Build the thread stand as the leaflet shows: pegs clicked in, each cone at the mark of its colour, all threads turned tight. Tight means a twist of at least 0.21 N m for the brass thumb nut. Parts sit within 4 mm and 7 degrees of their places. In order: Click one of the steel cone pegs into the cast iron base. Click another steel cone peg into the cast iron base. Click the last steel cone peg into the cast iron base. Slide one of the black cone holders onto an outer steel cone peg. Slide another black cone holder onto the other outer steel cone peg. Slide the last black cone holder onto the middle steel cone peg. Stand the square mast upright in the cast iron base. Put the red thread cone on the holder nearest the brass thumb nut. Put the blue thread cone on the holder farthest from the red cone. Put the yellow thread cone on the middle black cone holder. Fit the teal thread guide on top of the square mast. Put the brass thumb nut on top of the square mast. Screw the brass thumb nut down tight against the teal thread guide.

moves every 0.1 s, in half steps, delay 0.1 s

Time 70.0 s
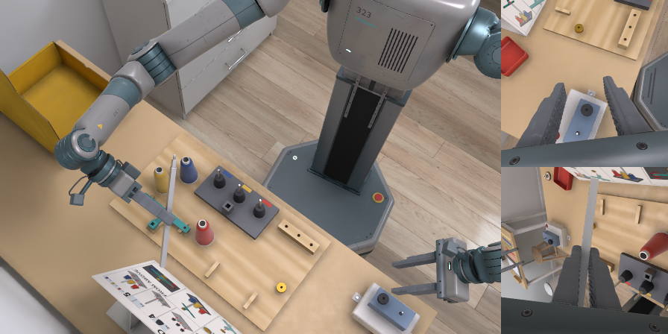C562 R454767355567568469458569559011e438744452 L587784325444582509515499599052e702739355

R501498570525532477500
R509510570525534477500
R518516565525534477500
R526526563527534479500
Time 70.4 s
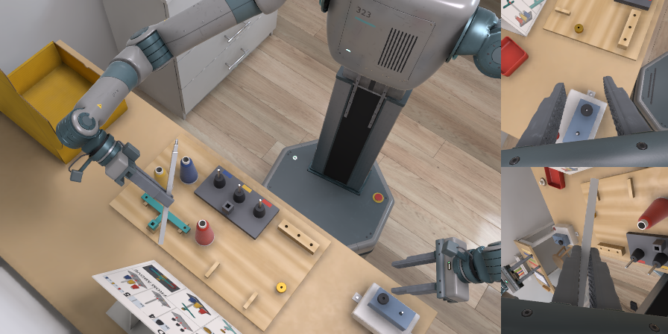C562 R454767367568564465480563575011e436746466 L587784325444582509515499599052e702739355

R534530557527532479500
R540536551527532477500
R544540544525532477500
R547544540525532477500
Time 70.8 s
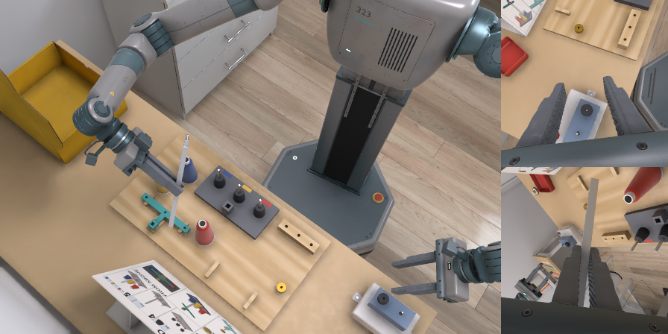C562 R460774377569561461507549587011e436751484 L587784325444582509515499599052e701739355

R551546536525534479500e518528561
R553550532525534479500e520528557
R557552530527534479500
R559554528525532477500
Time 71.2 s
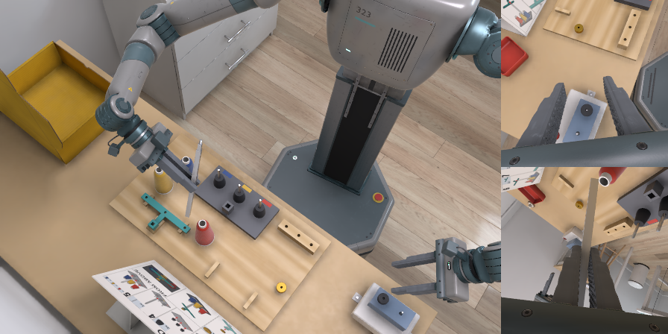C562 R468781382568559457527535590011e438754492 L587784325444582509515499599052e701739355

R561556528525532477500
R561558528525532479500
R561560530525532479500
R561564528525532481500
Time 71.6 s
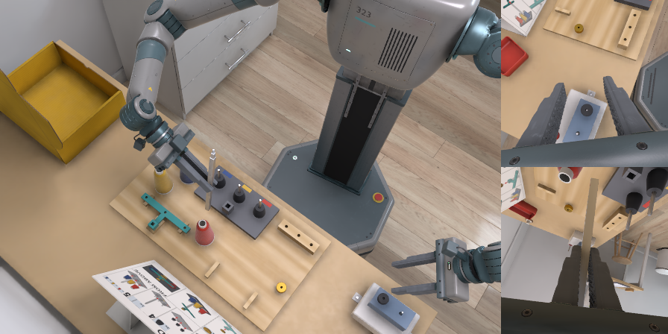C562 R478791386567558453548516586011e442757502 L587784325444582509515499599052e701739355

R553562526521526483500
R539554519516518487500
R522536511508510494500
R510520506
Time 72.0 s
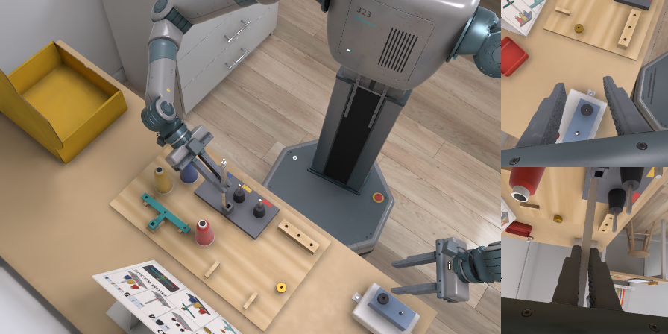C562 R486801390565557450561500579011e445760509 L587784325444582509515499599052e701739355

hold
R502500502500500500500
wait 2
R502500502
R504502500498500500500
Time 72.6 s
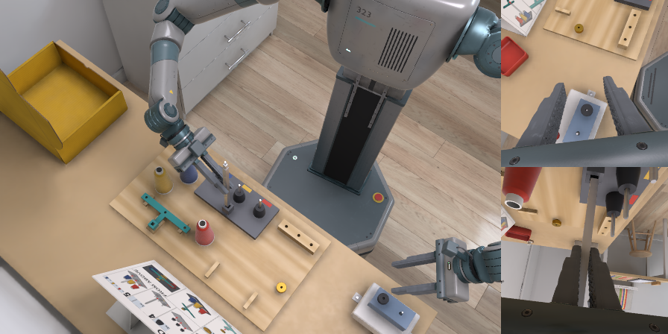C562 R487803391564557450562500579011e446761510 L587784325444582509515499599052e701739355

R504506500
R504510500
R502512502
R500512502
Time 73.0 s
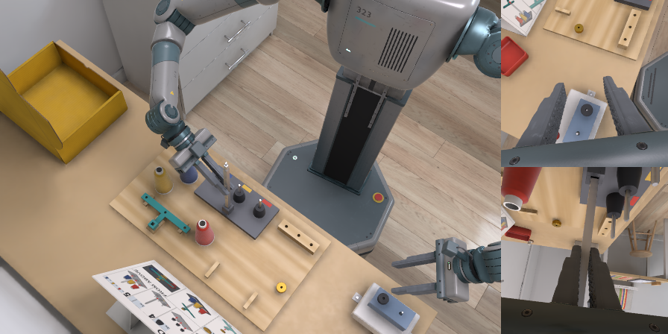C562 R487805390564557449562500579011e447762510 L587784325444582509515499599052e701739355

R500510502
R500510502
R500510502
R500512502
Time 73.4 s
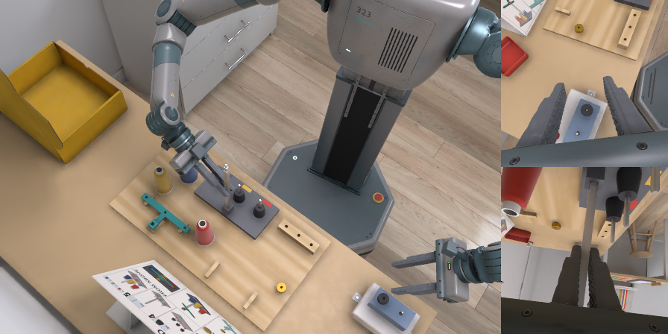C562 R487807390564557449562500579011e448763509 L587784325444582509515499599052e701739355

R502512502
R502510502
R502510502
R500510502
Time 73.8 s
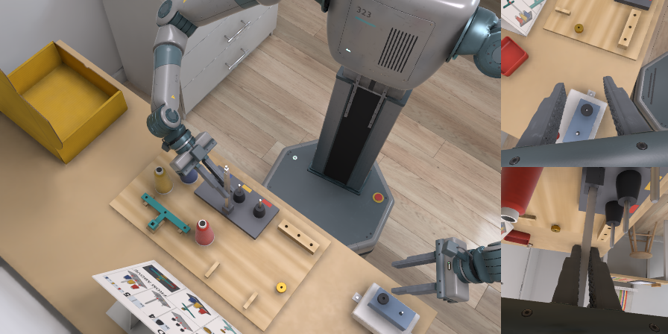C562 R487809390564557449562500579011e448764509 L587784325444582509515499599052e701739355

R500510502
R500510502
R500510502
R500512502
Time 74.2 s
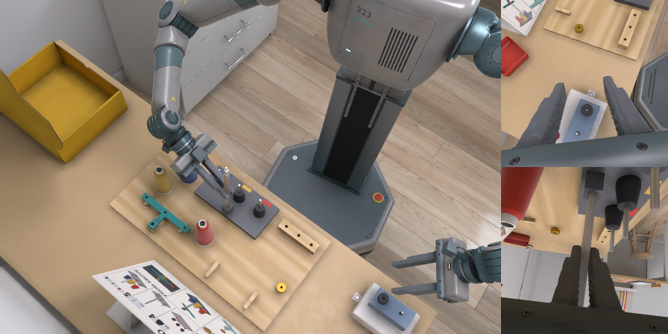C562 R487811390564557449562500579011e449765509 L587784325444582509515499599052e701739355

R500512502
R502510502
R502512502
R500498502500500500500
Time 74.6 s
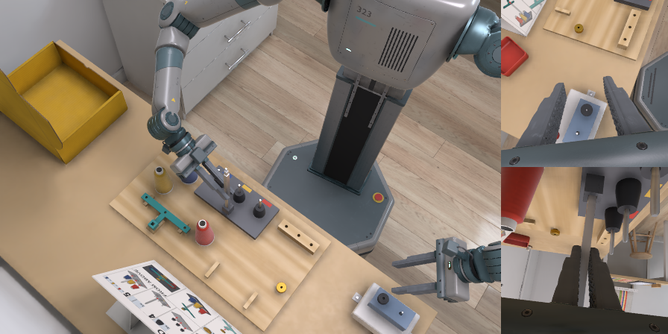C562 R487812390565557449562500579011e450765509 L587784325444582509515499599052e701739355

hold
hold
hold
R502498502
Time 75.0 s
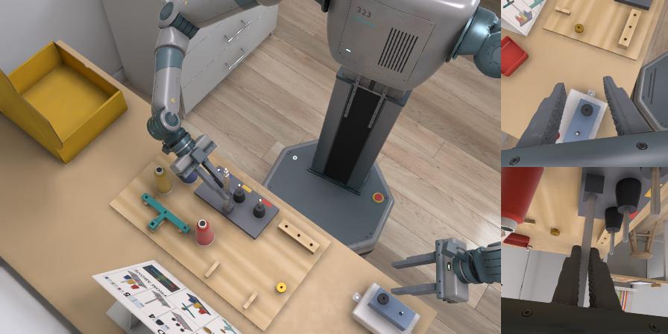C562 R487812390565557449562500579011e449765509 L587784325444582509515499599052e701739355

hold
R502498502500500500519 L502498502500500500512
hold
hold
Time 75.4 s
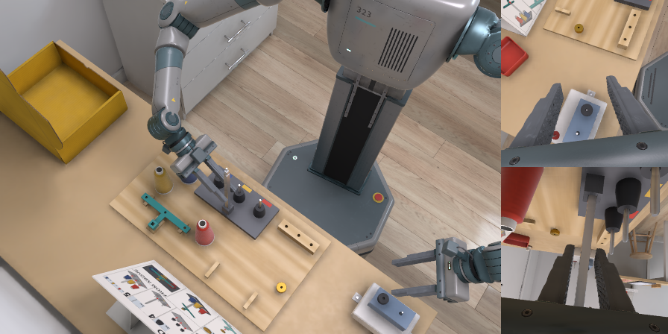C562 R487812390565557449562500579030e449765509 L587784325444582509515499599064e701739355

L500498502
R498496504 L496498504
R490488512 L482502511
R477476523 L463508519
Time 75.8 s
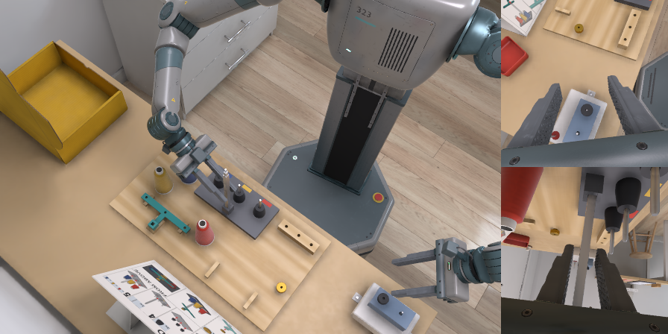C562 R487812390565557449562500579030e449765509 L587784325444582509515499599064e701739355

R457460540504502504500 L431514533
R442446554508506508500 L408520543500500502500
R430434569515510515500 L388524552
R429428579519514519500 L380526552
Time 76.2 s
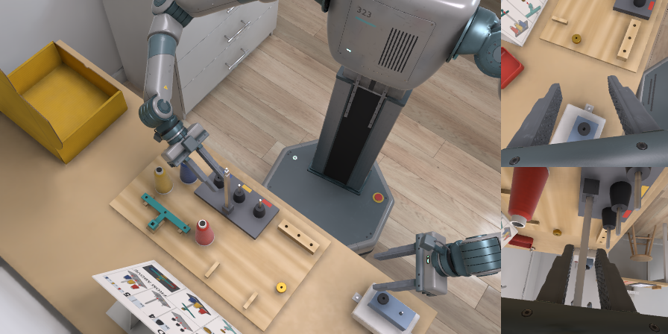C562 R480806397562560449564500577030e446758514 L575787330444582509515499599064e694746352

R429426585523516523500 L378526554
R433426584523516525500 L378526554500500502500
R437426580523516523500 L378526554
R445432572519514521500 L378526554500500504500
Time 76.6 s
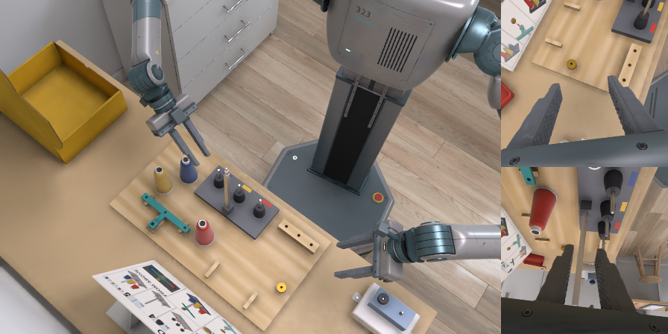C562 R466792412546576453572500570030e435726528 L550793340443582510515499599064e670760348

R458446558514510513500 L378526554
R471464539508506510500 L380528554498500504500
R487480520504502504500 L380526554
L380526552
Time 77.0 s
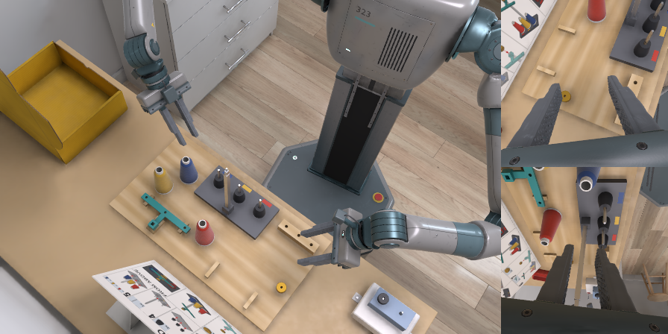C562 R459785420538582456575501566030e432705530 L532797348442581509515499599064e654767349

R502496504 L378526552500500502500
L378526554500500504500
L380526554
L382526554
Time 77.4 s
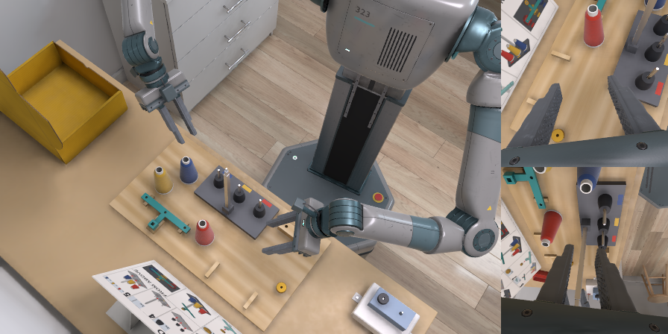C562 R459784420538582457575500566030e432701530 L510802357441580510515499599064e634773352

L380526552
L382528552500498504500
L386530550
L400534544
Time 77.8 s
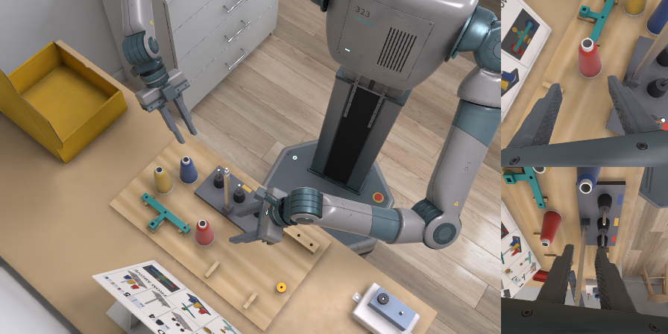C562 R459784420538582457575500566030e432701530 L489807366440579510515499599064e614776357

L423534531
L453530518
L478518507
hold
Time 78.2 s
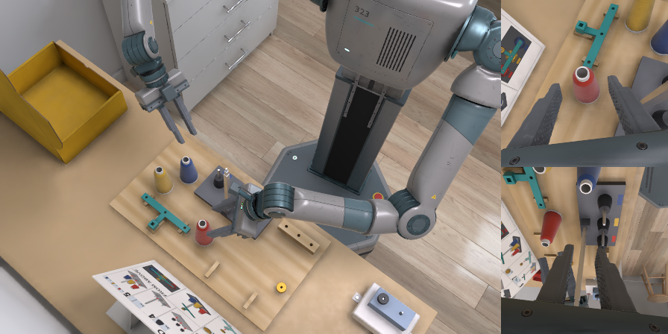C562 R459784420538582457575500566030e432701530 L475813371439579509515500599064e600777364

hold
hold
hold
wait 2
L504498500
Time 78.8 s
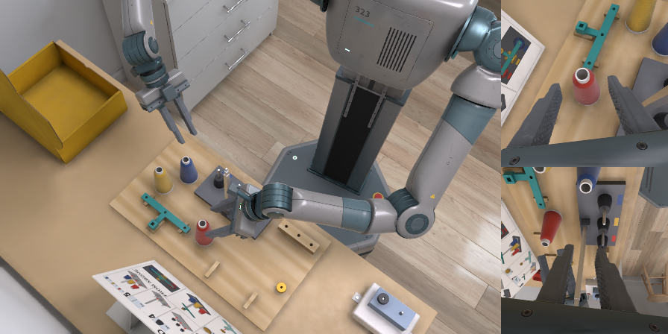C562 R459784420538582457575500566030e432701530 L475813371439579509515500599064e600777364

R504498502 L506498498
hold
L504496500
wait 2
L496506502
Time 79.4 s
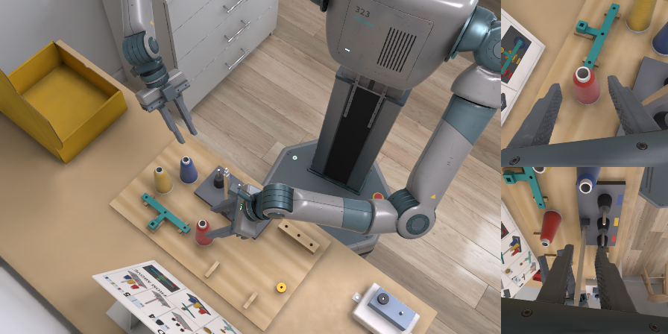C562 R459784420538582457575500566030e432701530 L475813370439579509515500599064e600777364

R504496502 L486518503
L472538505498502500500
L460552507
L456558510
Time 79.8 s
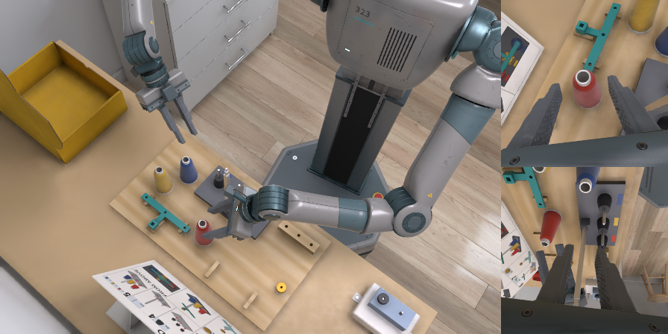C562 R459784420538582457575500566030e432701530 L472817371439579509515500599064e598777365

L460554509
L470542505
L478530505
R504498502
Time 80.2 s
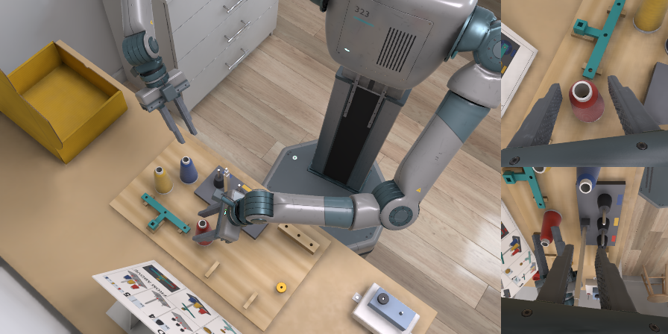C562 R459784420538582457575500566030e432701530 L465827372440579509516500599064e592777370

L496506502
L502500500
hold
hold
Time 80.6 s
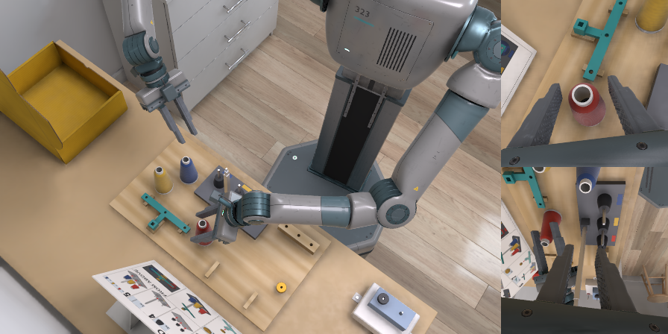C562 R459784420538582457575500566030e432701530 L463828372439579509516500599064e590777371

L502496500500500500472
hold
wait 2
L504494502
L504480500500500502494
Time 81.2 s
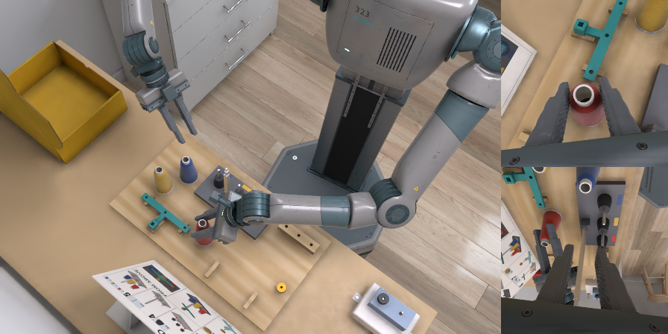C562 R459784420538582457575500566030e432701530 L463828372440579509516500599040e590777371

L508460498e502496494
L521432485500502500500e511488476
L539406475500506500500e523480459
L557390462500508500500e536472441
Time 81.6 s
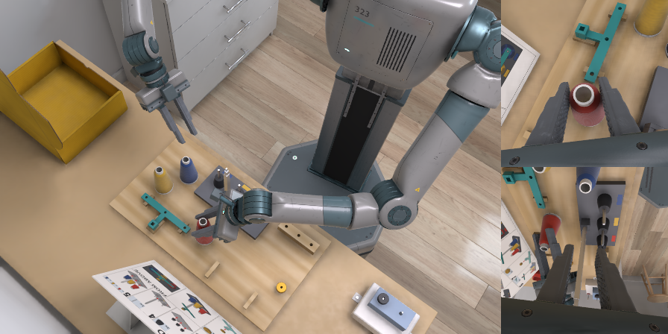C562 R459784420538582457575500566030e432701530 L464823372439579509516500599040e591776370

L569386459500510500500
L585392467500510500500
L599404480500512500500
L614430506502512500500
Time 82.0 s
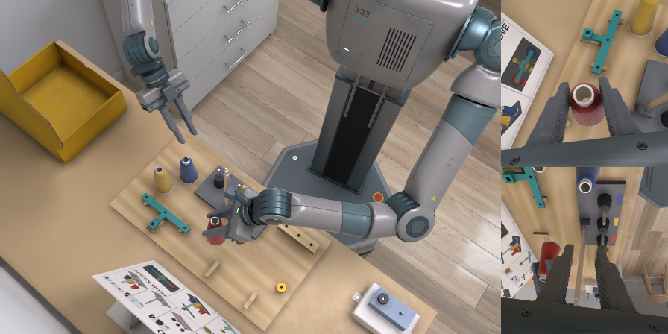C562 R459784420538582457575500566030e432701530 L475805365440579512520501598040e599772359

L623456532502512500500
L618480566502512500500
L603492592500512500500
L572500615500510498500
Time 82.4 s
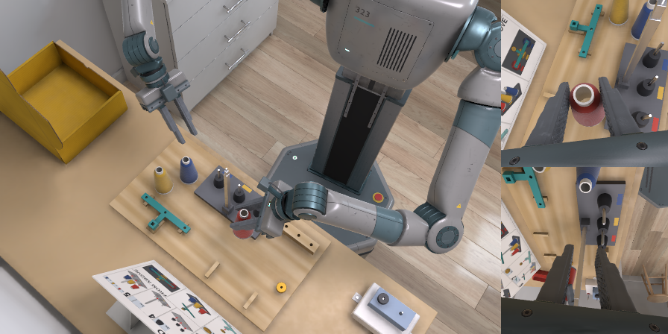C562 R459784420538582457575500566030e432701530 L497795371440578516527501596040e618773354

L544506622502510498500
L520516599
L510524568
L505518532
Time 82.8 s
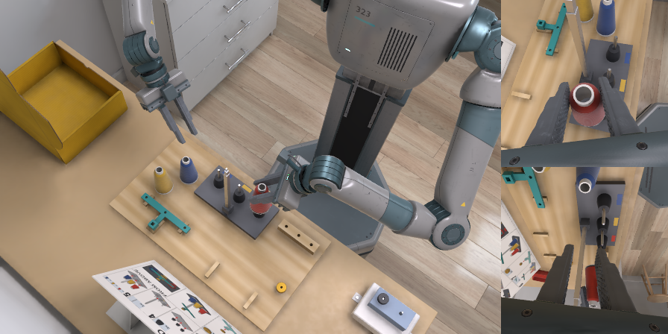C562 R459784420538582457575500566030e432701530 L504796387442579519531501595040e619777358

hold
hold
L504498502
hold
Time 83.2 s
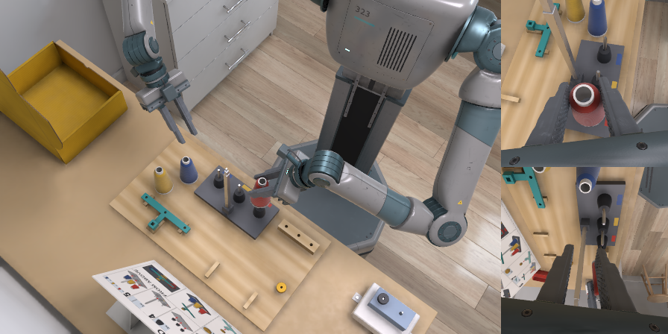C562 R459784420538582457575500566030e432701530 L504799391442579520532500595040e620779360

hold
hold
L502512502
L502530502
L502556502
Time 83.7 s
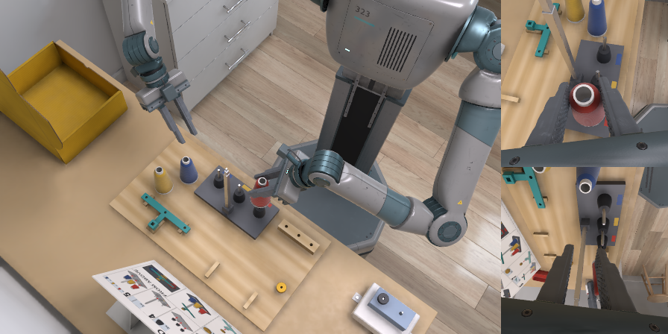C562 R459784420538582457575500566030e432701530 L504799392442579520532500595040e620780360

L504574500
L504584500502500500500
L504582500
L504570500
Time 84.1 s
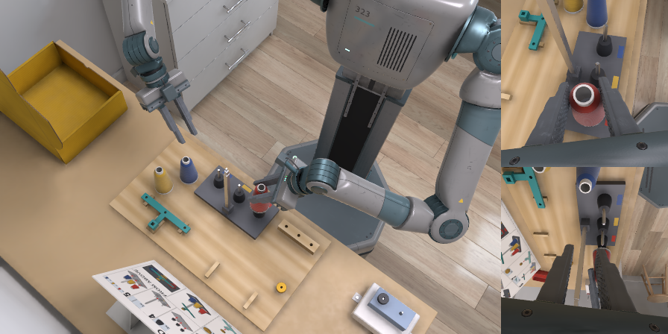C562 R459784420538582457575500566030e432701530 L504811392442579520532500595040e623783364

L504554500
L502542500
L502532500
L502520500
